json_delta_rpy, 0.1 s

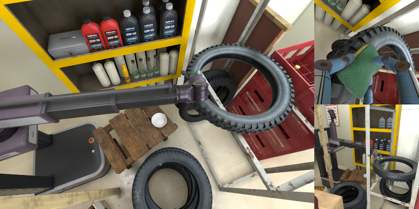R 1023 -39 851, 40 65 -65, 91 -19 37, 45, tips 0 -35 147, 22 12 147, -25 20 148. Camera 650 -465 1553, 14 44 -89, 94 -34 -2

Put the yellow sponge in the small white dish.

{"arm": {"position": {"x": -1.9, "y": 6.7, "z": -0.3}, "rotation": {"roll": -1.1, "pitch": -1.4, "yaw": 1.7}, "grip": 0.21}}
